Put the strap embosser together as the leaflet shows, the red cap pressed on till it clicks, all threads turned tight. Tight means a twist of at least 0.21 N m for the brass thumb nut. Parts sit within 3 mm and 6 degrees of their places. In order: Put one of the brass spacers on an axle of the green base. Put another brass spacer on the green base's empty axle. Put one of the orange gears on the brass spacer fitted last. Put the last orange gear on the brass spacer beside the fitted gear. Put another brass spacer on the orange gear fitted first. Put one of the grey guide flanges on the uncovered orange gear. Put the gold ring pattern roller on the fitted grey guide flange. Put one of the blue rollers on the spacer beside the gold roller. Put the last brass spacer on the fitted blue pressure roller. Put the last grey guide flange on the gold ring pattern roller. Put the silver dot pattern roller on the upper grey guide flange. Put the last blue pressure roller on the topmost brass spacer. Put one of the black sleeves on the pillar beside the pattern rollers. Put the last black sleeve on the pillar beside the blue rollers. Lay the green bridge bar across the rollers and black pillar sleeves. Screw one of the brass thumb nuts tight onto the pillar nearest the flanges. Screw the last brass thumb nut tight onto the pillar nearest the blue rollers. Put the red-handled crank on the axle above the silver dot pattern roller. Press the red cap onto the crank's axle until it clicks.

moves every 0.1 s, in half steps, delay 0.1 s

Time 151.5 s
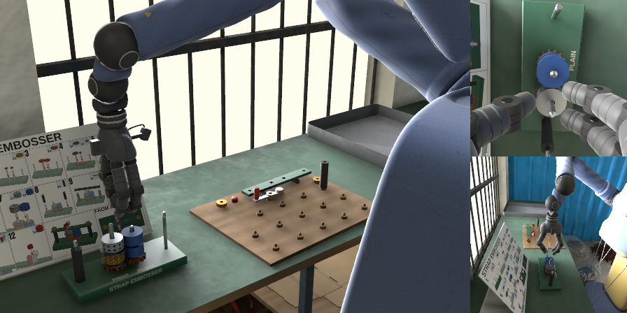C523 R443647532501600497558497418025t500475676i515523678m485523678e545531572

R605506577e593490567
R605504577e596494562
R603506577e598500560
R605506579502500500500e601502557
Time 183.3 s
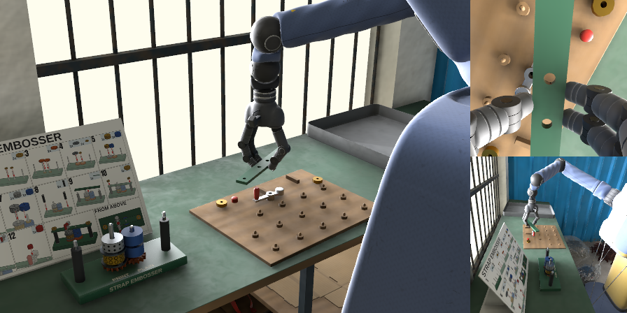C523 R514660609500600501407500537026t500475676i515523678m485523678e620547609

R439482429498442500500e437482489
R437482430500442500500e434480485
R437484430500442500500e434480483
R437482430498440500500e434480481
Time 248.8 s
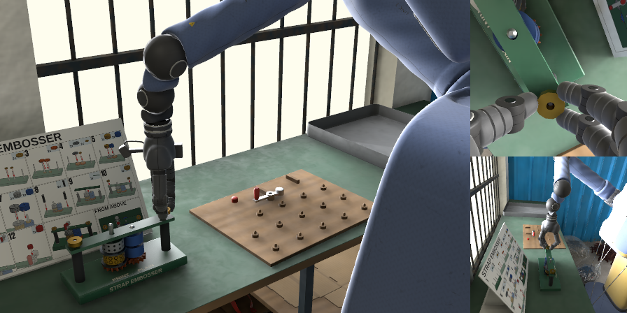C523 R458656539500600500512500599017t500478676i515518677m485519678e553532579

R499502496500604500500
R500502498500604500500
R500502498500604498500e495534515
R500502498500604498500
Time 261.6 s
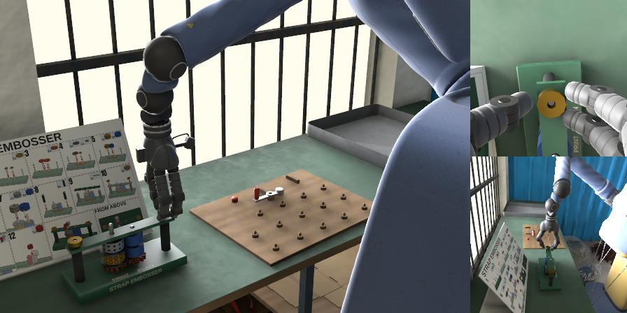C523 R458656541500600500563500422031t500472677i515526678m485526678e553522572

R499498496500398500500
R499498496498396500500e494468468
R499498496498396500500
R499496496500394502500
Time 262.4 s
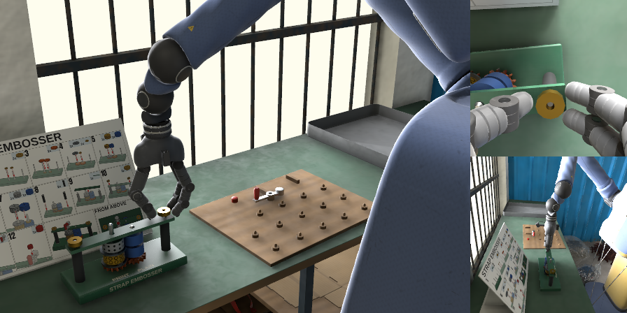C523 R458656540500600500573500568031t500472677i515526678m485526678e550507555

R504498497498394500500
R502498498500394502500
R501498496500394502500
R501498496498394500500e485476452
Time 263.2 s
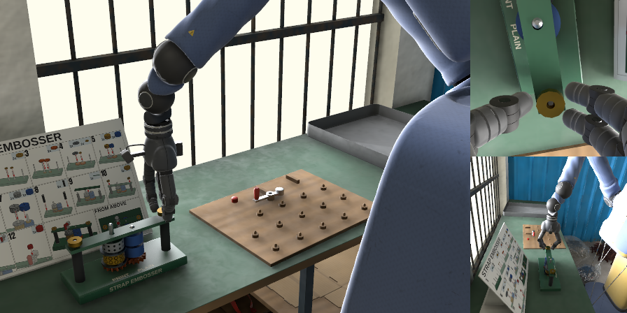C523 R459656539500600500458500591031t500472677i515526678m485526678e547497538

hold
R499498496
hold
R499498496500502500500t500505500i500496500m500495500
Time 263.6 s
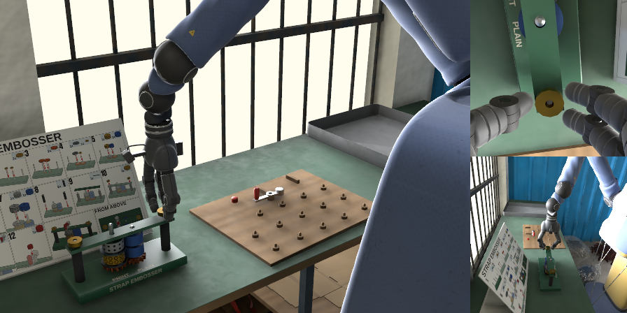C523 R459656540500600500457500590031t500472677i515526678m485526678e547497538

R499498496500504500500e501512520
R499498496500508500500t500505500i500496500m500495500e502514524
R499498496500510500500t500505500i500496500m500495500e501512516
R499496496500524500500t500505500i500496500m500495500
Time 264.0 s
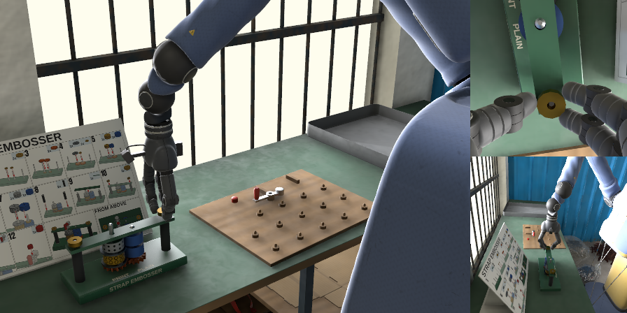C523 R459656539500600500462500593021t500477677i515521678m485521678e548499541

R499496496502546500500t500500499i500496500m500495500
R497498496502572500500t500502499i500499500m500498499
R497498496500592500500t500506498i500497499m500496498
R497498496500604500500t500509497i500496498m500494497
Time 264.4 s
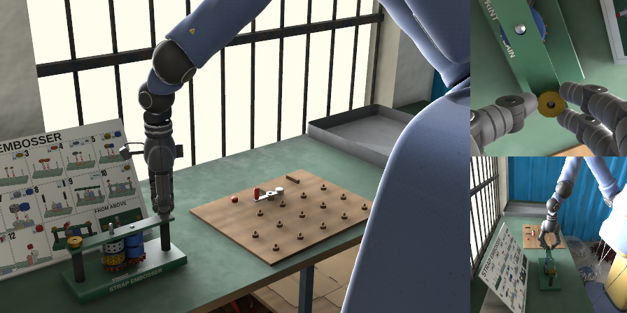C523 R458656539500600500501500600020t500478677i515520678m485520679e550503548

R498498498500606500500t500509497i500495498m500493497e502534546
R498498498502608498500i500495498m500493498
R500498498502606498500
R500498498502606500500e504538544
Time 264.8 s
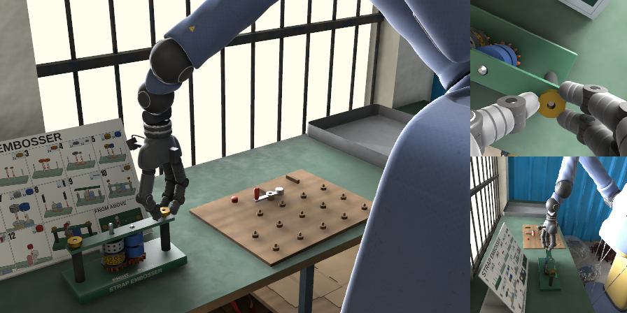C523 R458656539500600500577500563018t500479676i515520678m485520678e551509558

R500498498500606500500
R500498498500604500500e501538538
R500498498500604498500
R500498498502604498500
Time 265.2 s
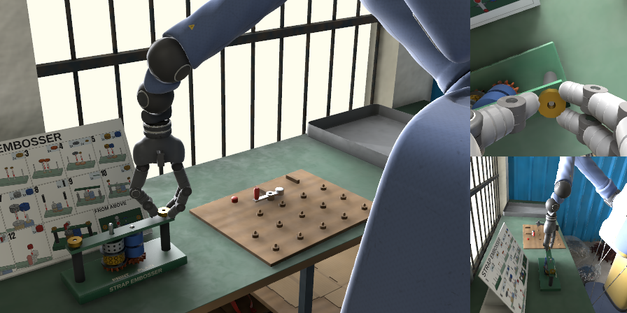C523 R458656540500600499600500492018t500479677i515520678m485520678e552517567

R502498498502602500500e500538533
R502498498502602500500
R502498498500604500500e499538529
R502498498500604498500
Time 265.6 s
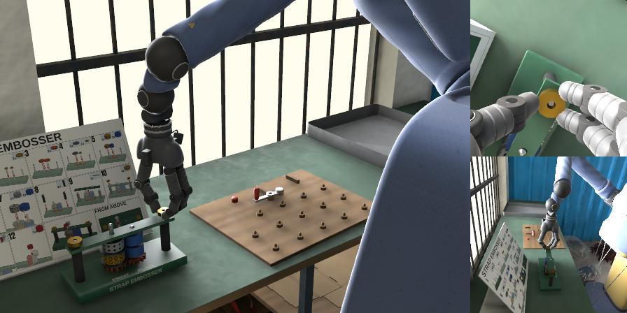C523 R458656540500600500574500432018t500479677i515520678m485520678e553524574

R502498498500604498500
R501498496502602500500e498538525
R501498496502602500500
R501498496500602500500e498536521
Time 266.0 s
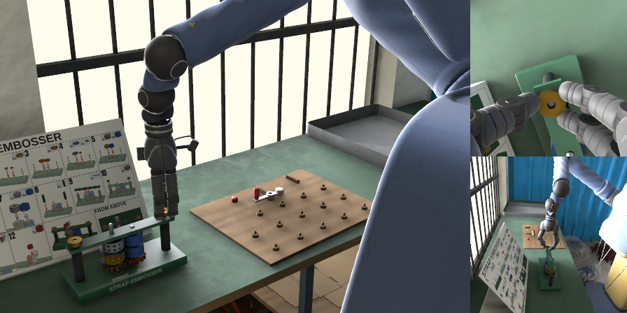C523 R459656541499600500506500400018t500479677i515519678m485520678e554532579

R499498496500600498500
R499498496500600498500
R499498496500598500500e497534517
R499498496502598500500
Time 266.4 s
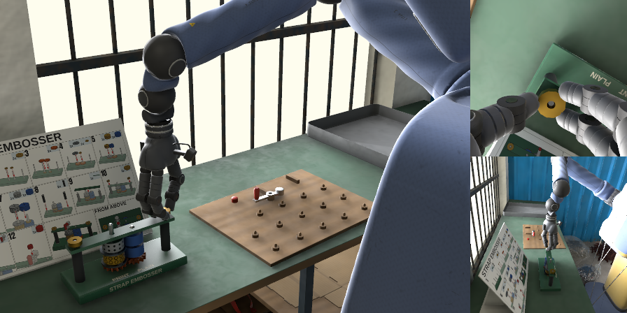C523 R459656540500600500431500428018t500479677i515519678m485519678e554539584

R499498496502598500500
R499498496500598500500e496534515
R499498496500598500500
R497498496500600500500e496530511
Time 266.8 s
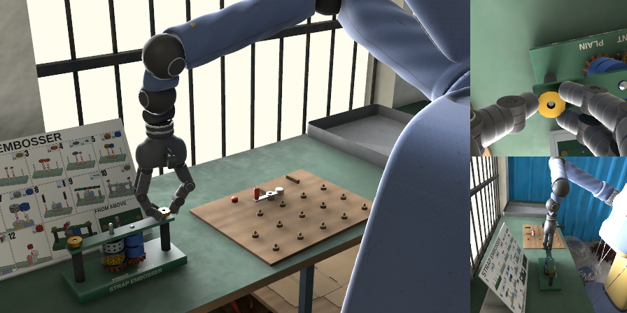C523 R459656540500600500402500483018t500479677i515519678m485519678e554545587

R497498496500596500500
R499498496500566500500
R500498498500528500500
hold
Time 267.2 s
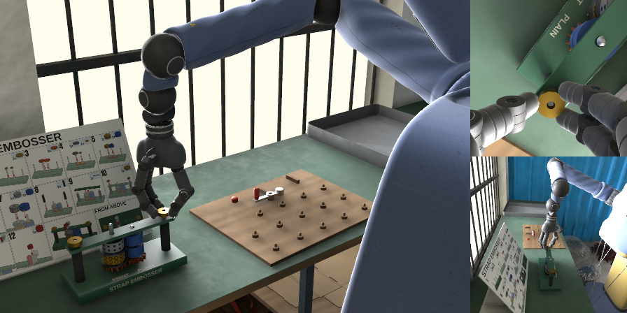C523 R459657540500600500408500539018t500479677i515519678m485519678e554549588

hold
R498498498502496500500t500505498i500497499m500496498e497488492
R498496498502492500500t500501500i500499500m500499500e498476488
R500496498500474500500t500499500i500501500m500502500e500478490
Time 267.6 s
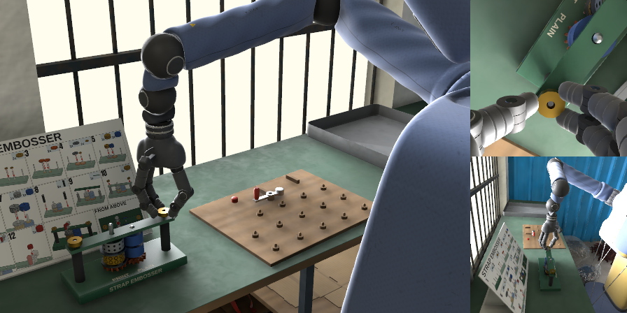C523 R459657540500600500407500538018t500478677i515519678m485519678e553546587

R500496498500452500500t500498500i500503500m500503500
R500496500500428500500t500497500i500504500m500504500
R500496498500408500500t500496500i500505500m500506500e500476490
R500498498500400500500t500496499
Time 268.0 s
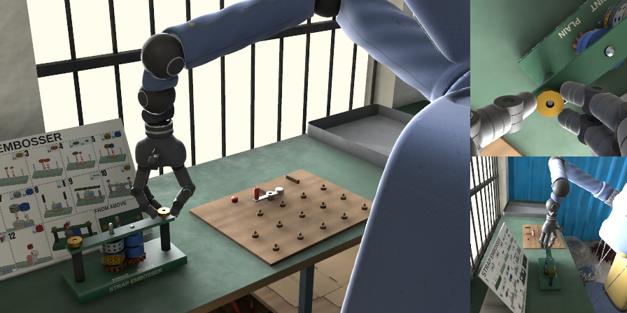C523 R459656540500600500401500489026t500474677i515523678m485523678e554542585

R500498498500398500500m500503500e502470486
R500498498498400500500t500499500
R498498498498398500500i500501500e501470484
R498498500500400500500
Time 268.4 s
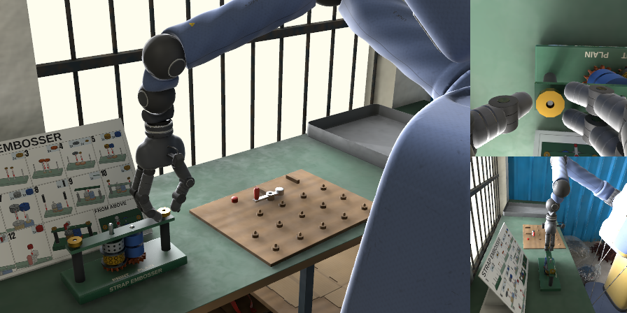C523 R459656540500600500428500430031t500472677i515525678m485526678e554535581

R498496498500400502500
R498496498500400502500e499470480
R500498498500400500500
R499498496500400500500e495468472
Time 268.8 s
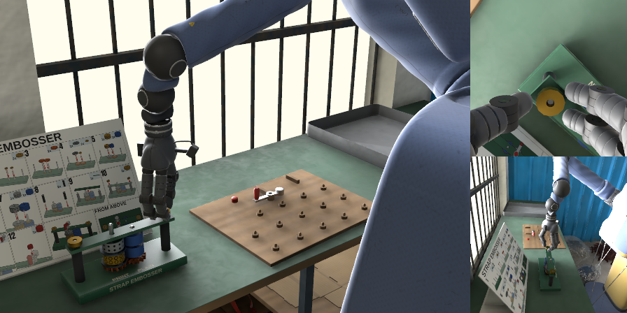C523 R458656541500600500503500400031t500472677i515526678m485526678e553528576

R497498496500398500500
R497496496500400502500
R499496496498398500500e495470472
R499498496498394500500
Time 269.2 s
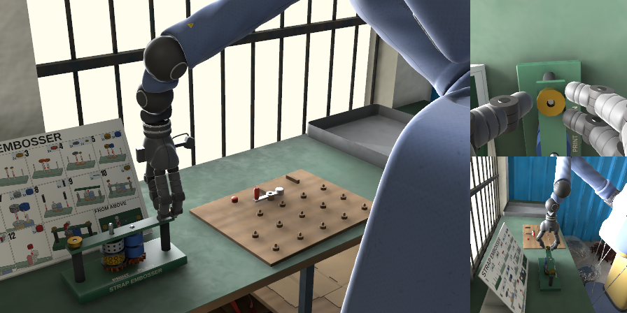C523 R458656540500600500563500423031t500472677i515526678m485526678e553521570

R499498494500394502500e494466467
R499498496500396502500
R499496494500394500500
R499496494500394500500e491468461
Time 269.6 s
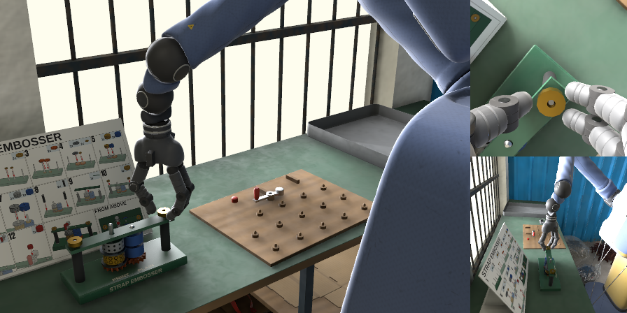C523 R458656540500600500600500499031t500472677i515526678m485526678e551513563

R501498496498394500500
R501498496498394502500e493470461
R502498498500394502500
R501496496500394502500
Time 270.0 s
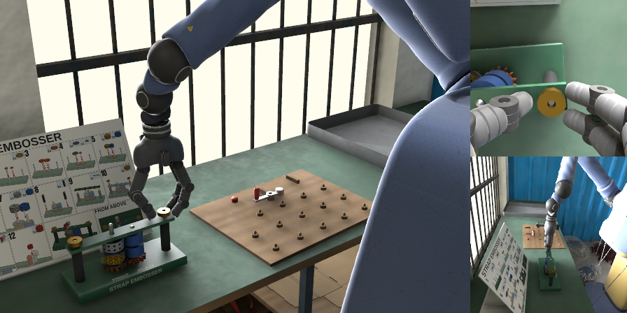C523 R458657539500600500571500570031t500472677i515526678m485526678e550506553

R501496496500396500500
R504498497500394500500e487476451
R504498497500394500500
R503496495498396500500
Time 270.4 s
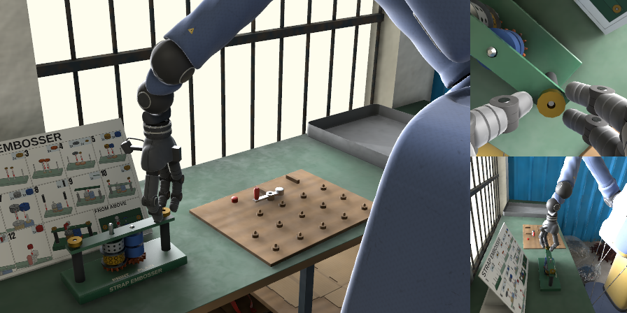C523 R458656539500600501502499600031t500472677i515526678m485526678e548500542

R502496498498404500500e487484458
R500498498500440500500
R500498498
hold
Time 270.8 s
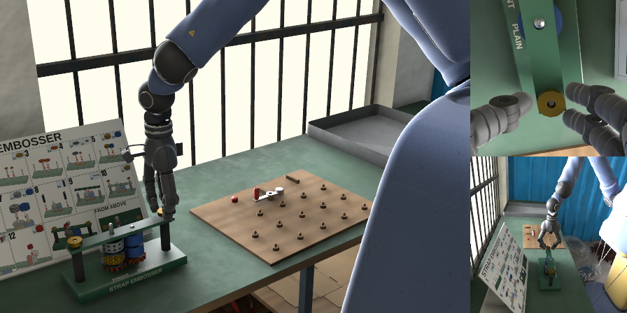C523 R459656539500600500457500590031t500472677i515526678m485526678e547497536

hold
hold
Rt500502500m500499500
R499498496500502500500t500506500i500496500m500495500e499510516
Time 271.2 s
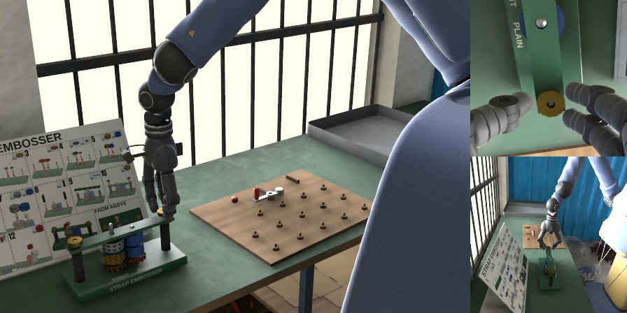C523 R459656539500600500458500591031t500472677i515526678m485526678e547497536

R500498498500506500500e502514524
R500498498500510500500t500506500i500496500m500495500e501512520
R500498498500516500500t500506500i500496500m500495500
R497498496500534500500t500501500i500496500m500495500
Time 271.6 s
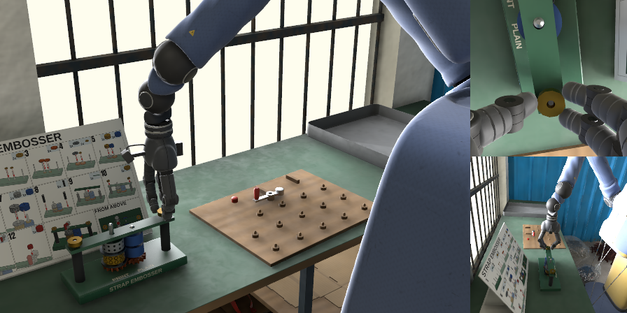C523 R459656539500600500464500593021t500478677i515522678m485521678e548498540

R498498498500558500500t500502499i500500501m500499499
R498498498502582500500t500505498i500498499m500497499
R497498496502598500500t500509497i500497499m500495498
R497498496500606500500t500511496i500495498m500494498e502532548
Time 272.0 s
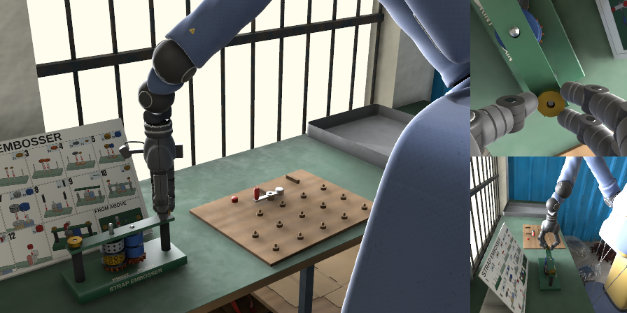C523 R458656539500600500509500600020t500478677i515521678m485520678e550502548

R498498498500608500500
R498498498502606500500i500495498m500493498
R498498500502608498500
R500498500500608498500e501538542
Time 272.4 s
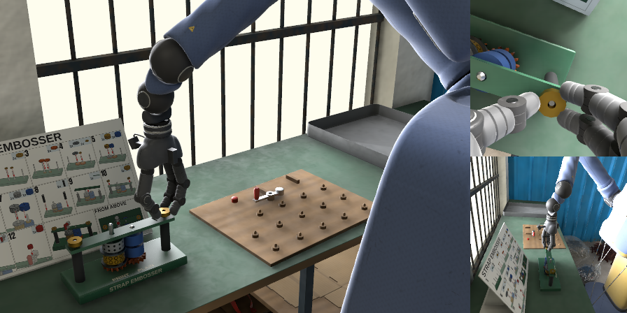C523 R458656539500600500583500556018t500480677i515520678m485520678e551509558

R500498500500606500500
R500498498502606500500
R500498498502604500500e500540535
R500498498502604498500
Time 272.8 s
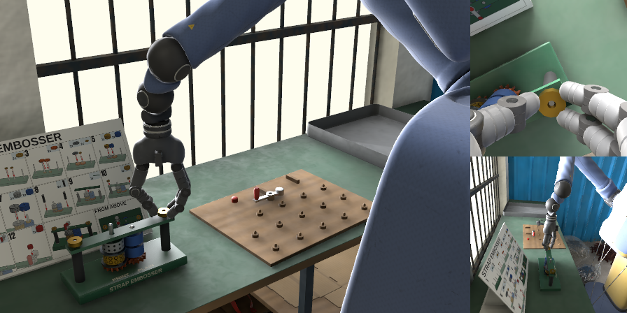C523 R458656540500600500600500491018t500480677i515520678m485520678e552517567

R502498498500604498500e500538533
R502498498500602500500
R502498498502602500500
R501498496502604498500e497540527
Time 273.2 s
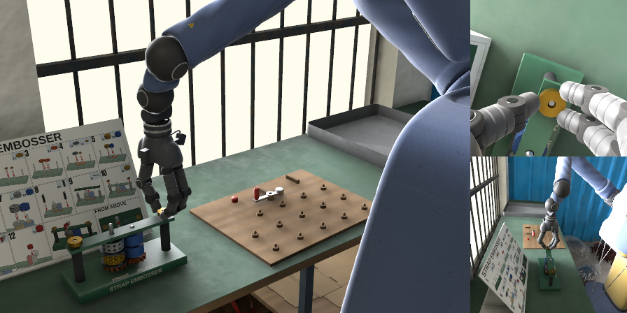C523 R458656541499600500565500424018t500480677i515520678m485520678e553525574

R501498496500602498500
R501498496500602500500e500536524
R501498496502602500500
R501498494502602500500
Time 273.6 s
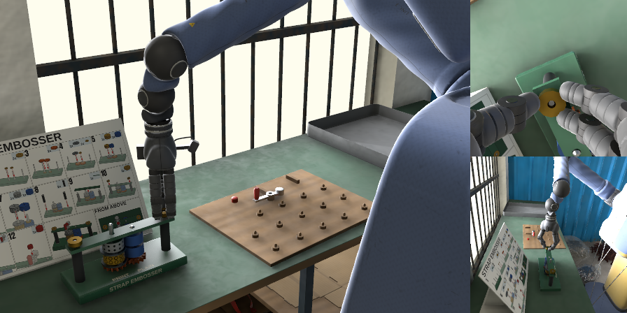C523 R459656541500600500496500400018t500480677i515520678m485520678e554531579

R499498494500600500500e498536521
R499498496500602500500
R499498494500600498500
R499498494500598498500e497534517
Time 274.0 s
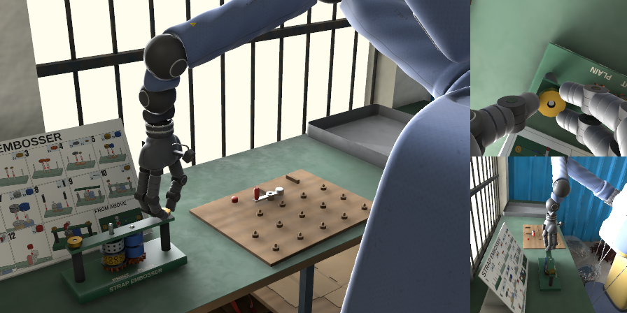C523 R459656540500600500423500436018t500479677i515520677m485519678e554539584

R499498494500598500500
R499498494502598500500e496530513
R497498494500596500500
R497498494500598500500e496530511
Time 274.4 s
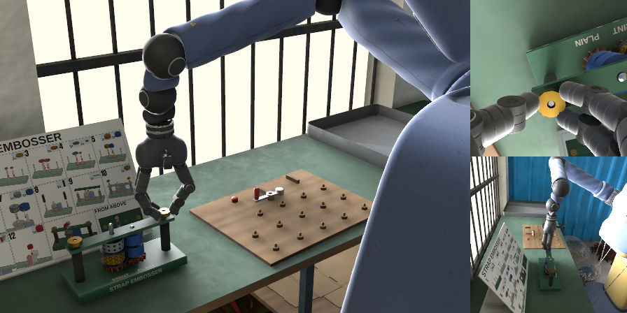C523 R459656540500600500400500494018t500479677i515520677m485519678e554545587

R497498496500576500500
R497498496500538500500
R497498496500510500500
hold
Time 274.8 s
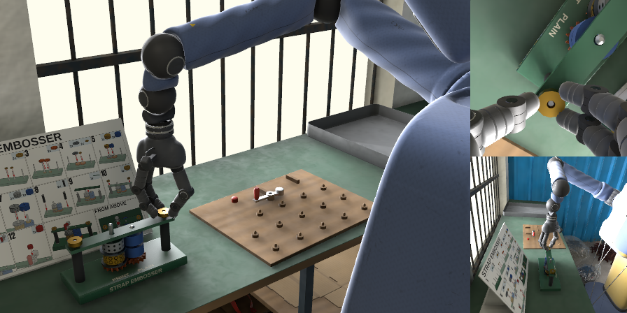C523 R459657540500600500407500537018t500479677i515520677m485519678e554548588

hold
R498498498500496500500t500505499i500498500m500497499e499488494
R498498498500490500500t500501500i500499500m500499500e498476488
R498496498500474500500t500499500i500502500m500502500e499464482
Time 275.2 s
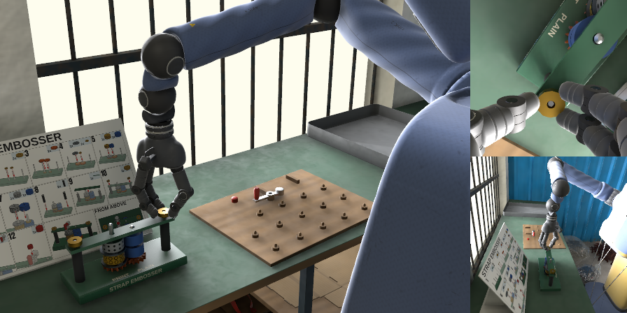C523 R459656540500600500407500536019t500478677i515520678m485519678e553545586

R500496498500452502500t500498500i500503500m500503500
R500498498500428502500t500497499i500504500m500505500e502474487
R500498500500410500500t500495499i500505500m500506500
R500498500500402500500i500503500e497472482
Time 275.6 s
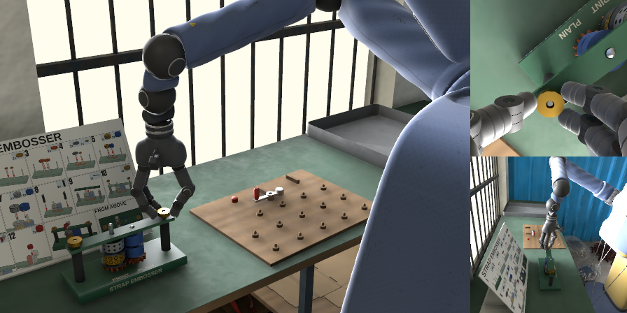C523 R459656540500600500401500487027t500474677i515524678m485524678e554538583

R498498498500402500500
R500496498500404500500e499472482
R500496498500408500500t500501500e501486492
R498496498500412502500t500501500i500501500
